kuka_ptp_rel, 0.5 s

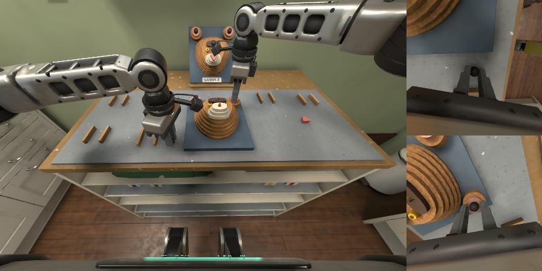R joints 104 20 -107 68 107 -85 -31, 545 -115 71, 0 0 -100, 97 -25 0, 24. L joints 86 36 -86 116 88 -93 -24, 374 99 27, 1 0 -100, -97 25 -1, 17. Torso joints 344. Base. Head 0 50. Camera 117 0 352, 64 0 -77, 0 -100 0

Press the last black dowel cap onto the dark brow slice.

R: PTP_REL {A1 4.60, A2 12.54, A3 -2.89, A4 10.46, A5 0.79, A6 -0.06, A7 8.19}
R: GRIP(31.7)
L: PTP_REL {A1 8.07, A2 -10.39, A3 4.81, A4 -13.51, A5 8.04, A6 -6.54, A7 2.56}
L: GRIP(0.0)
